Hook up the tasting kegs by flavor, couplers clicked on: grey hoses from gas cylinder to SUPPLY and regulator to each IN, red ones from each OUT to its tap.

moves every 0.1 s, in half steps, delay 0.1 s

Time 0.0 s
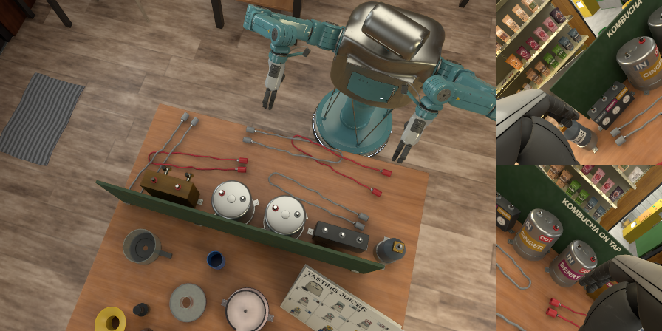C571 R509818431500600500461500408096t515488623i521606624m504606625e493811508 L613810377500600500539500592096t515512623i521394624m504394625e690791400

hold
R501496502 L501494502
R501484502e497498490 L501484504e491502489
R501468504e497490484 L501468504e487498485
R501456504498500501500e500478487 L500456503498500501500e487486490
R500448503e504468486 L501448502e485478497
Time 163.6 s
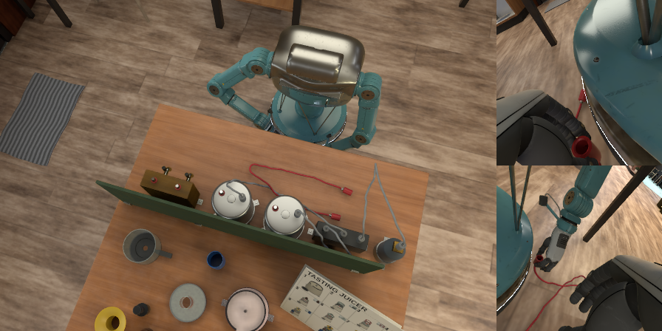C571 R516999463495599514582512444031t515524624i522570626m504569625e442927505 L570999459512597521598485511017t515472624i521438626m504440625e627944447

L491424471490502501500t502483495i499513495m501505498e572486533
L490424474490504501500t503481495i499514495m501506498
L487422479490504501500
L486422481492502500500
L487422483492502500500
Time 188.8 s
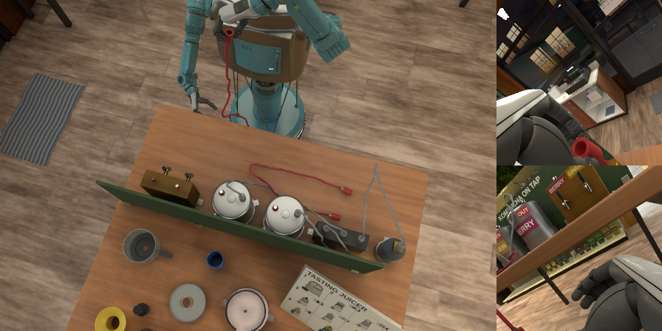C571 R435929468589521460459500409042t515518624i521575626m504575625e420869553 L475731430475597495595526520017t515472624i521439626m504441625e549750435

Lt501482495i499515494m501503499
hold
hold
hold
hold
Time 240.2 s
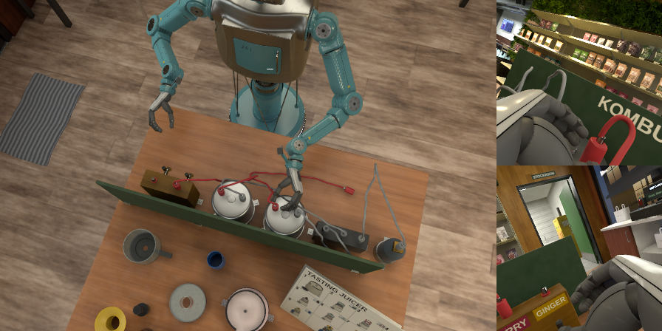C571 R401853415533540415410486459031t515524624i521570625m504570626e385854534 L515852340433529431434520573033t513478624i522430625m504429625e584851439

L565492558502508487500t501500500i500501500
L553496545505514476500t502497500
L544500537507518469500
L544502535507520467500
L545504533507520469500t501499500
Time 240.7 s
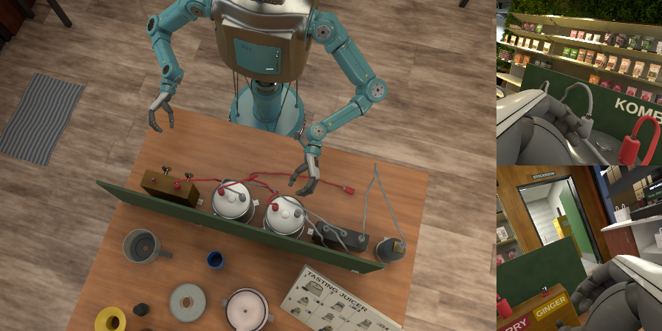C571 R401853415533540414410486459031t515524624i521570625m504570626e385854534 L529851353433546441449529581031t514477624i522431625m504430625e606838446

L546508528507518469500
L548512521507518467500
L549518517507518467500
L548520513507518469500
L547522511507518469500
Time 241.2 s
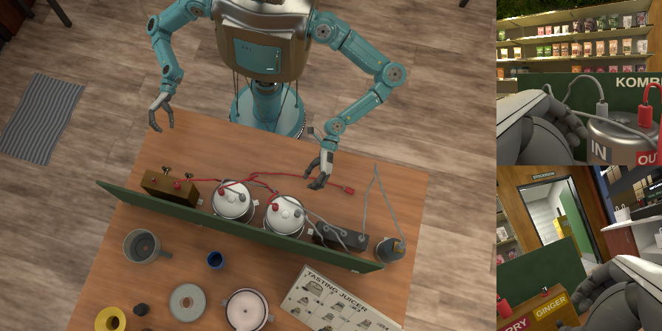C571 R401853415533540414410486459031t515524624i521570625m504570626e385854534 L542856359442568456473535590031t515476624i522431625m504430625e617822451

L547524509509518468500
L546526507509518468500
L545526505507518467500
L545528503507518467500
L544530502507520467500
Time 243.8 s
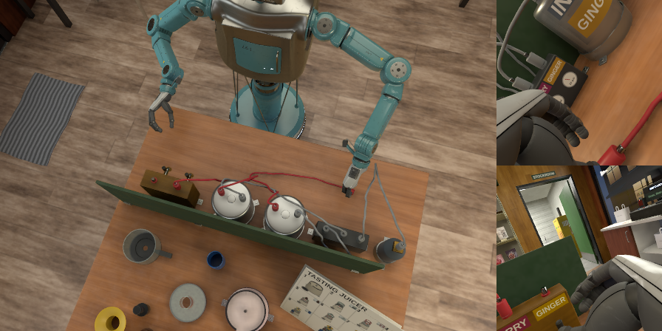C571 R401853415533540414410486459031t515524624i521570625m504570626e385854534 L586891362518598490547501588031t515476624i522431625m504430625e617815448

L502552501
L502540499500498500500
L500530500
L500522500
hold
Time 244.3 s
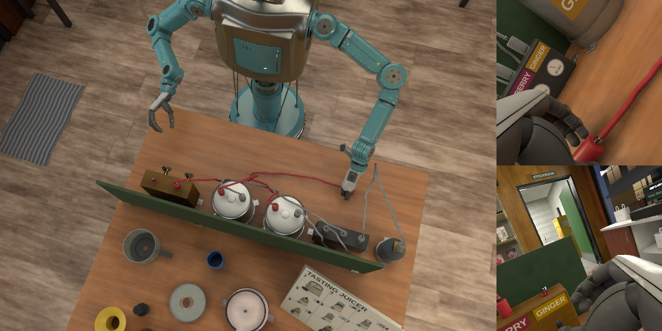C571 R401853415533540415410486459031t515524624i521570625m504570626e385854534 L586901363519598490545500589031t515476624i522431625m504430625e614820446

hold
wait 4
L502498499
hold
hold
hold
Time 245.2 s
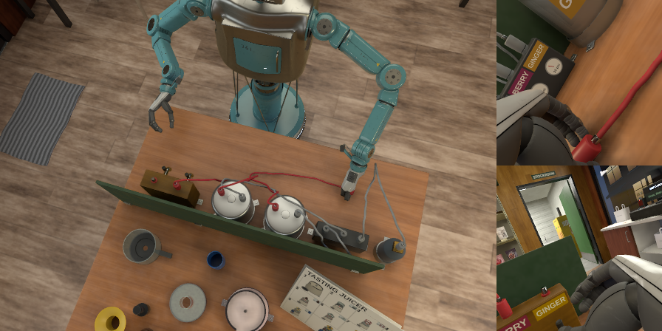C571 R401853415533540414410486459031t515524624i521570625m504570626e385854534 L586901362519598490545500589031t515476624i522431625m504430625e614820446

Lt500496500i500503500m500505500
hold
Lt500496500i500503500m500505500
Lt500496500i500503500m500505500
Lt500501500i500503500m500501500
Li500503500
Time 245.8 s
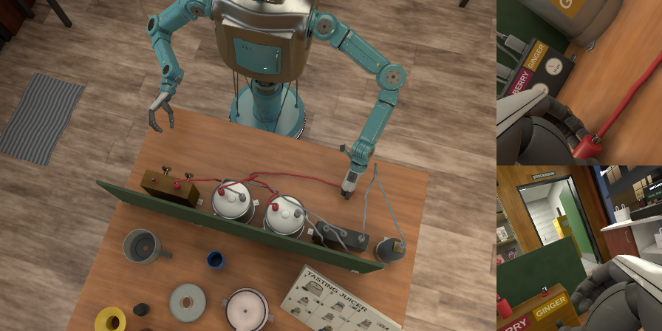C571 R401853415533540414410486459031t515524624i521570625m504570626e385854534 L586901362519598490545500589022t515473624i522435625m504436626e614820446

Lt500498499i500499500m500501499
Lt502478494i499510497m500508497
Lt505460483i498522491m500514494
Lt507451472i498532484m501519491
Lt506453473m501519491
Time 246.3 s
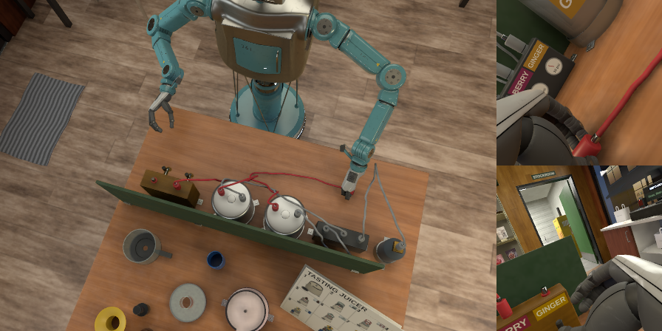C571 R401853415533540414410486459031t515524624i521570625m504570626e385854534 L586901362519598490545500589018t516469624i520436625m504437625e614820446

Lt506454472i500533483m501520491
hold
hold
hold
hold
L499492502
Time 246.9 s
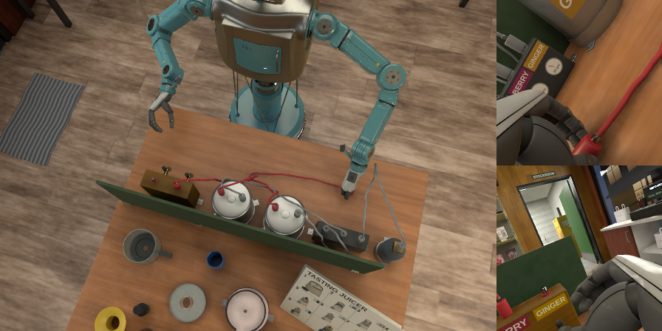C571 R401853415533540414410486459031t515524624i521570625m504570626e385854534 L586901362519598490545500589017t516469624i521437625m507436625e614820446

L493476504
L484452509
L468430520
L458420529500496508500
L450422536500490523500
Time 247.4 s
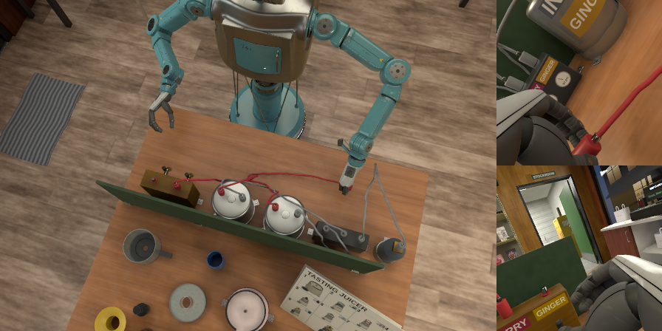C571 R401853415533540414410486459031t515524624i521570625m504570626e385854534 L580887366517598490544502590017t515469624i521437625m507436625e618814450

L445432539499486534500
L440440543500484535500
L436444546500484535500m498521490
L433450549502484535500
L431454549502484535500
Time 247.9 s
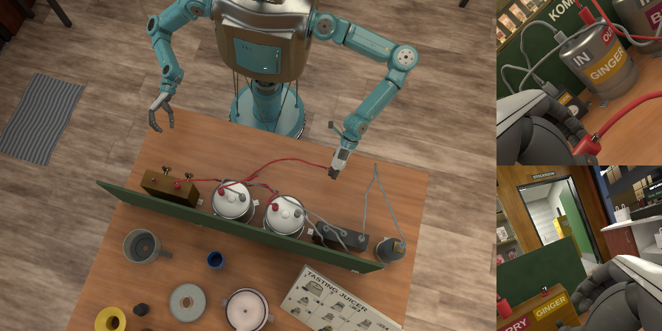C571 R401853415533540414410486459031t515524624i521570625m504570626e385854534 L563871378487599490529513595017t515469624i521437625m505437625e623807458

L429458548500484535500
L426462547500484535500
L423466543500484535500
L420466538500484535500
L419468536501484537500
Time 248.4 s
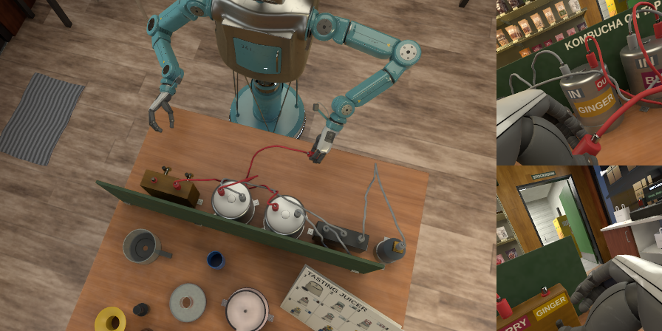C571 R401853415533540414410486459031t515524624i521570625m504570626e385854534 L541860390459590485509520598017t515469624i520437625m504437625e624807459

L416470533502484537500
L413472530502484535500e476534459
L412474528500484535500
L412476526500484535500
L409480525500484535500
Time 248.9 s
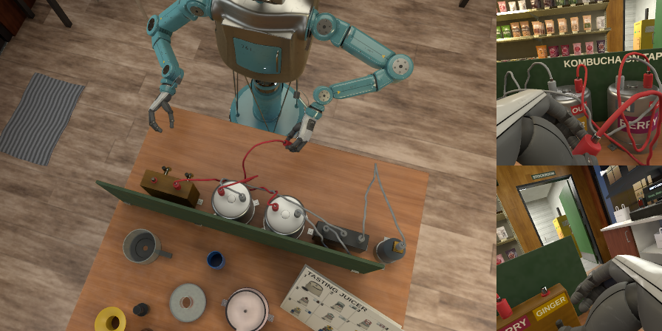C571 R401853415533540414410486459031t515524624i521570625m504570626e385854534 L517852398435572478488519597017t515469624i520437625m504437625e617817449

L408480519500484535500e429578444
L408480519500484535500e415580446
R500500500 L406480521499484534500e403584454
L406480521499484534500e392584465
L405482518499484534500e385580478
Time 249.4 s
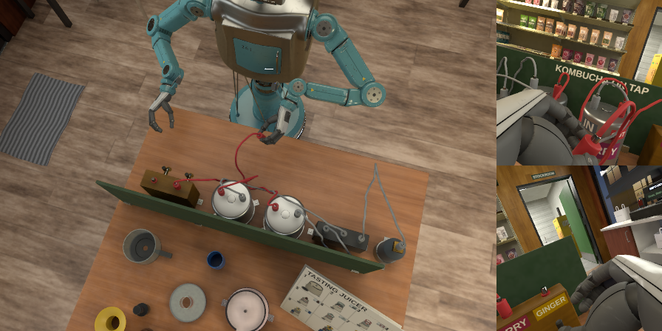C571 R401853415533540414410486459031t515524624i521570625m504570626e385854534 L494846403420551468470513595017t515469624i520436625m504437625e599835437

L405484516500484535500e380574489
L403484516500484535500e377566501
L413486515499486532500e388552508
L431488512499490525500e411534509
L456492507499494517500
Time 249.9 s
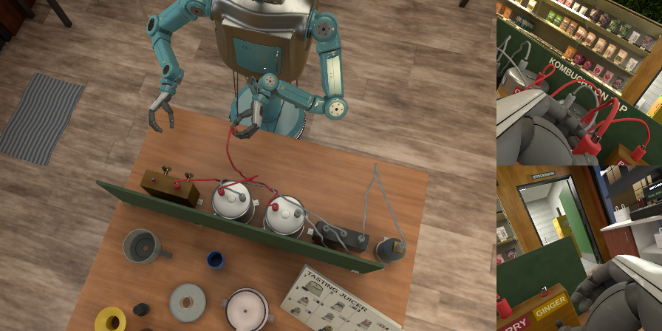C571 R401853415533540415410486459031t515524624i521570625m504570626e385854534 L468841406414524455454501589017t515469624i520436625m504437625e564854435

L480498502
hold
L500500500
hold
hold
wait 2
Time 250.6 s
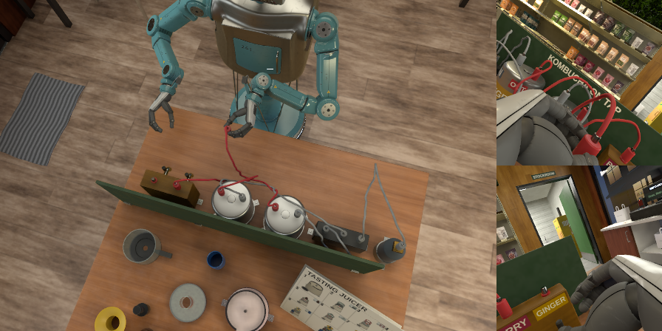C571 R401853415533540414410486459031t515524624i521570625m504570626e385854534 L466840406414521454453499588017t516469624i520436625m504437625e561856436

B501497500
B505487500
L498500501t505454473 B511473500
B516460500
L494502500499498498500 B519451500
B520447501
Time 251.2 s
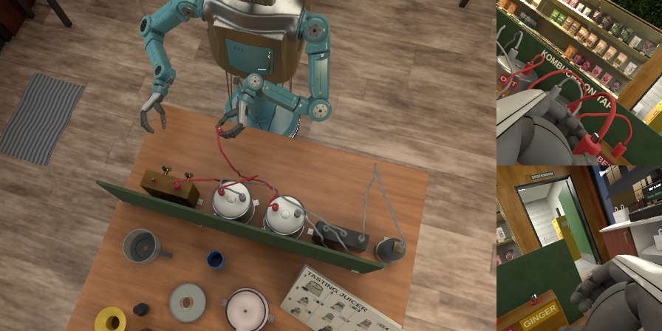C571 R387853414533540414410486459031t515524624i521570625m504570626e368854532 L451840405414521454453499588017t515469624i520437625m504437625e543856434

B521446501
B520449500
B518455500
B514464500
B509476500
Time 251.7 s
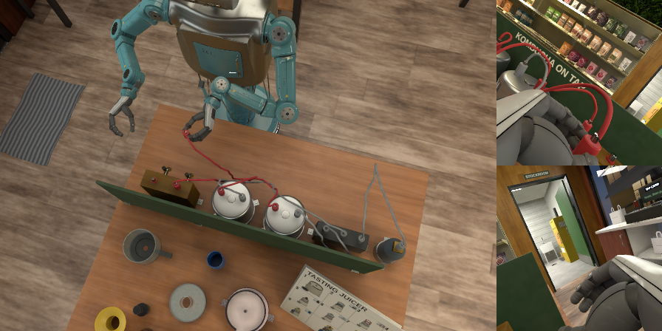C571 R357853411533540415410486458031t515524624i521570625m504570626e339854530 L421841402414521453452500588017t515469624i520437625m504437625e514856432

B504489500
hold
hold
hold
hold
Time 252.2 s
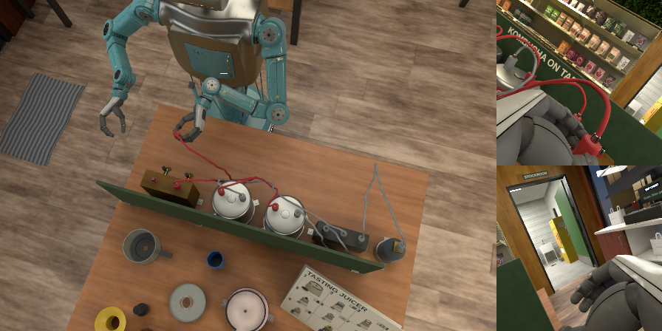C571 R353853411533540415410486458031t515524624i521570625m504570626e337854530 L418841402414521453452500588017t515469624i520437625m504437625e512856432

hold
hold
L493502477499500498500
L484506453499502496500
L478510431496502495500e498478480
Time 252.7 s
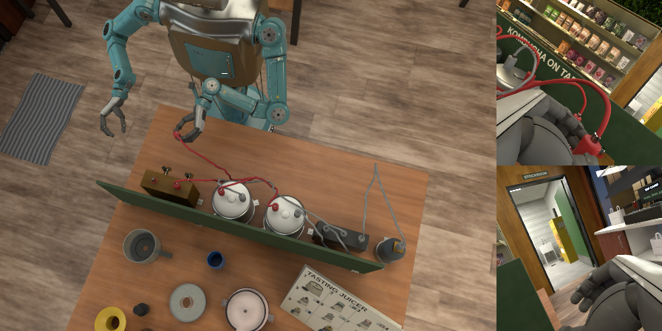C571 R352853411533540415410486458031t515524624i521570625m504570626e337854530 L416841399414522453452500588017t515469624i520437625m504437625e511855431

L476512417496502493500e495472474
L474512410498502492500e488472474
L472512412498502492500e483474478
L477508428496502495500e482478482
L482506447497502497500
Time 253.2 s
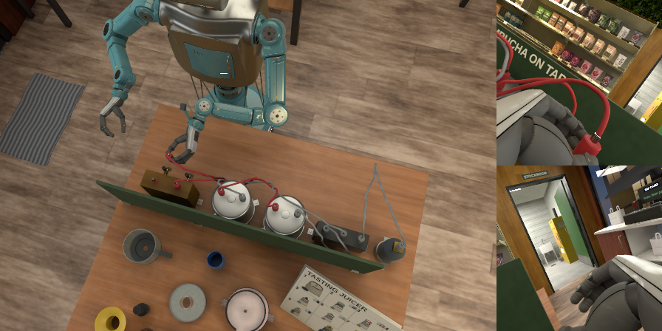C571 R352853411533540415410486458031t515524624i521570625m504570626e337854530 L409844377415526454454506589017t515469624i520437625m504437625e508848425

L492504471
L497500490499500498500t504454474i499532484m501521489
hold
L500500500
Lt505453473i497529486m496522488
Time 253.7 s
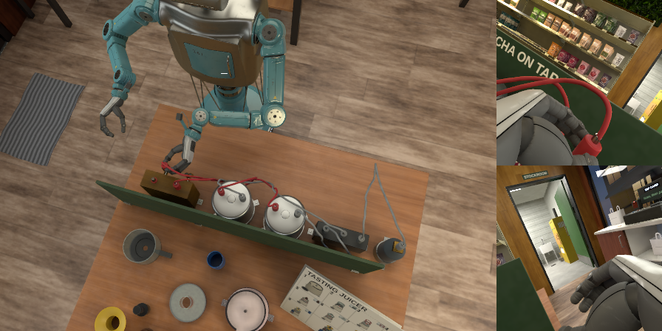C571 R352853411533540415410486458031t515524624i521570625m504570626e337854530 L408845372415526454455507589017t513470624i522439624m510437625e507847424

Lt509452472i497527486m495523487
hold
Lt511452472m503520490
hold
L498500499
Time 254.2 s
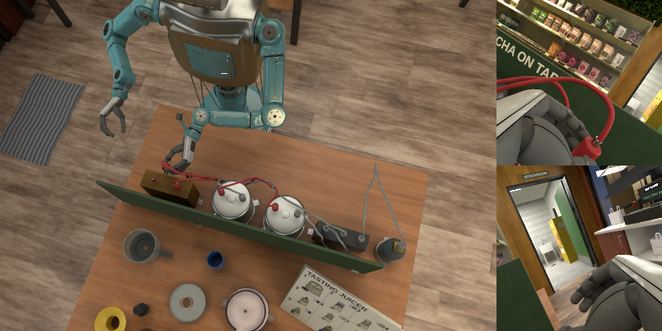C571 R352853411533540415410486458031t515524624i521570625m504570626e337854530 L408845372415526454454507589017t512471624i522439624m502437625e507847424

L476500488505500503500
L453502474508498506500
L439508468510498507500
L436514467510498507500e432488501
L453520476506498507500e451490502
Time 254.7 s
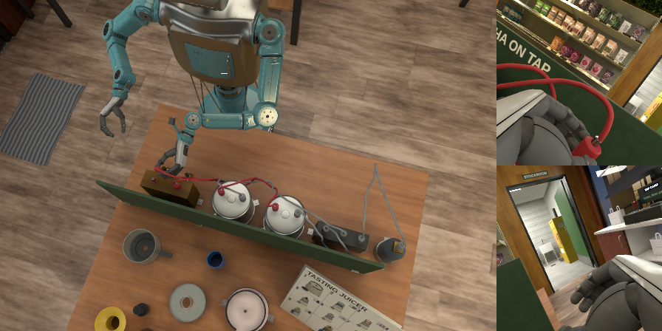C571 R352853411533540415410486458031t515524624i521570625m504570626e337854530 L397846366414525455453499588017t513471624i522439624m502437625e494846424

L476524488
L493522496
L499518498
L500514500
L500514500
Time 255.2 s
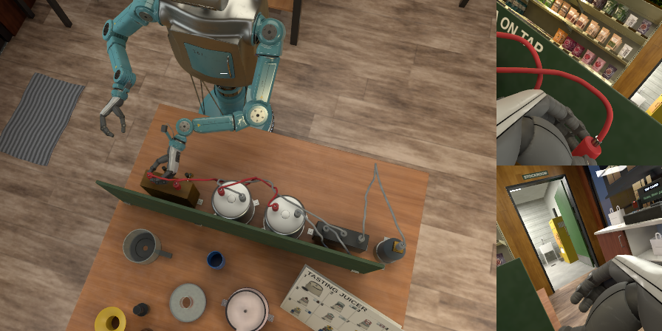C571 R352853411533540415410486458031t515524624i521570625m504570626e337854530 L393852364414524455453497588017t513471624i522439624m502437625e490846426

L500510500
hold
L501502502t510452471
hold
L501504502501500498500
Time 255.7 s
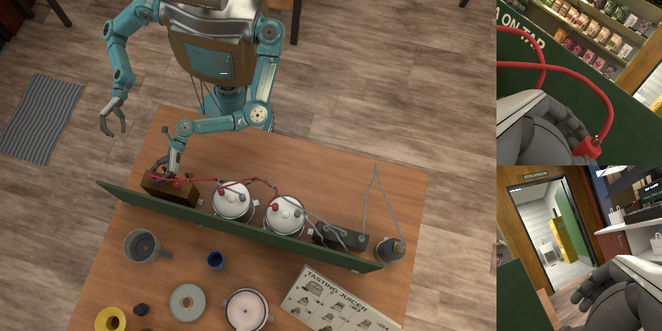C571 R352853411533540415410486458031t515524624i521570625m504570626e337854530 L393853364414524455453497588017t514470624i522438624m502437625e490847426

L499510502498502494500
L495518504495504489500t508453472i498530485
L493528506492504486500
L493536510491504482500
L492544515492506481500t505454473i499532484
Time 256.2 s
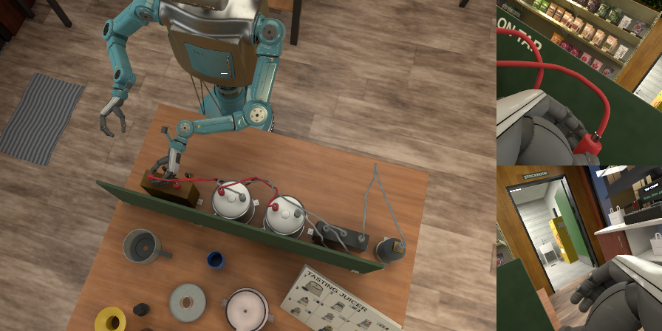C571 R352853411533540415410486458031t515524624i521570625m504570626e337854530 L392855363415527454454504588017t517469624i521436625m502438625e490847426

L490548515492506481500t503454472m502518492e495504504
L490546515
hold
Lt497459474
hold
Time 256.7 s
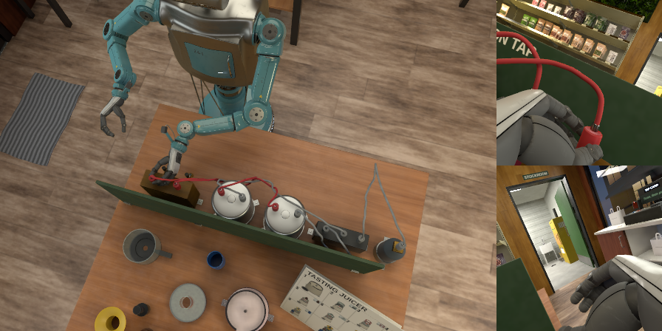C571 R353853411533540415410486458031t515524624i521570625m504570626e337854530 L392859365418532453456516588014t526463622i522432626m502437625e490847426

hold
L492520507
L493510504
L496500501
L498494501
L498494501
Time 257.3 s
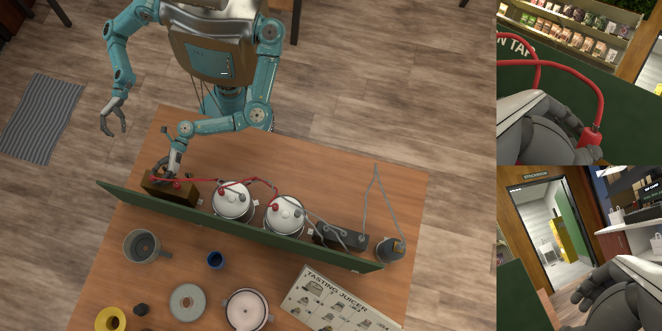C571 R352853411533540415410486458031t515524624i521570625m504570626e336854530 L393858364418534454457515589014t525464622i521432626m501438625e491846426

L498494501502502499500
hold
hold
L499498498501500502500t499467483i499528489m503514494
L501500496t499488496i500510498m501505499
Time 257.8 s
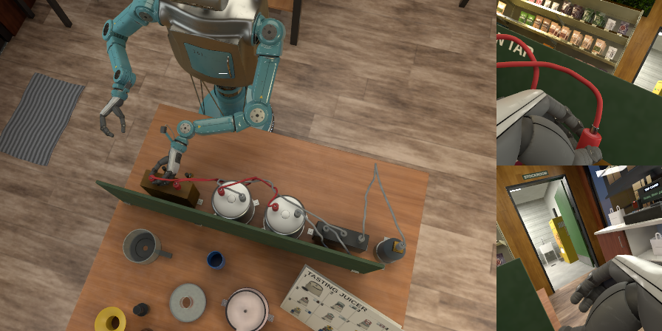C571 R352853411533540415410486458031t515524624i521570625m504570626e336854530 L393858364418535455457515589015t524465623i519433626m501438625e491846425

Lt501500500i501499500m500499500
L503502497t501500499i502498500
L514500506t500500499i501498500m500498500
L530498518t500500499i501497500m500498500e534506496
L552496541t498506500i501495500m500495500e558512500
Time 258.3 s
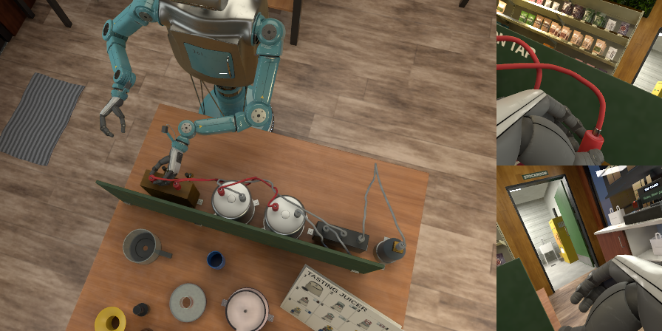C571 R352853411533540415410486458031t515524624i521570625m504570626e337854530 L396857366418534455457514589020t524467623i520430626m501435625e495847425

L561494566t495508501i500497500m501495500e571518506
L557494581t493507502i500501500m502496500e565522514
L549494590t494504501i500504500e551524518
L546494593m502500500e546524522
L550496592t498500500m501500500e542524523
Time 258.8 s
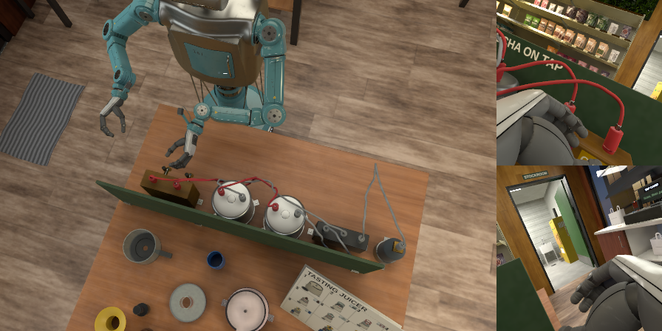C571 R352853411533540415410486458031t515524624i521570625m504570626e337854530 L410855387418534455457514589031t517476624i521430626m503430625e510852429

L551498589e543522525
L550498585t499500500e539520526
L544498573e530516525
L533500555e522514519
L517500528
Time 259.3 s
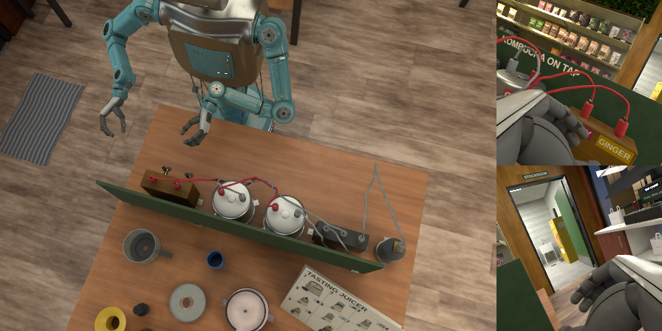C571 R352853411533540415410486458031t515524624i521570625m504570626e337854530 L422854407418534455457514589030t516476624i521430626m504430625e519857435

L505500509
hold
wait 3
L498502501
hold
hold
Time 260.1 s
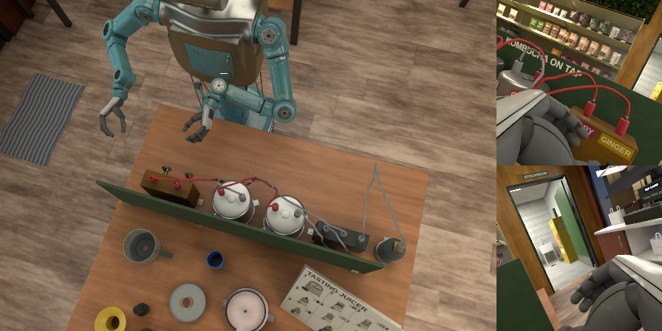C571 R352853411533540415410486458031t515524624i521570625m504570626e337854530 L423855408418534455457514589030t516476624i521430626m504430625e520858435

hold
hold
hold
hold
hold
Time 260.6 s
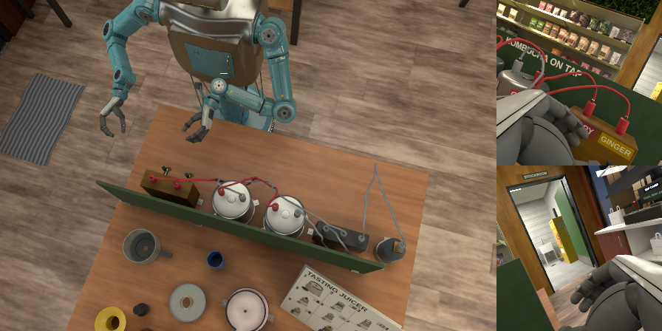C571 R352853411533540415410486458031t515524624i521570625m504570626e337854530 L423855408418534455457514589030t516476624i521430626m504430625e519858435

hold
hold
hold
hold
hold
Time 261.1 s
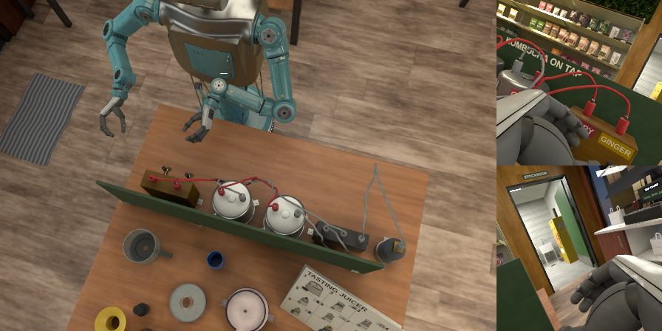C571 R352853411533540415410486458031t515524624i521570625m504570626e337854530 L423855408418534455457514589030t516476624i521430626m504430625e519858435

done
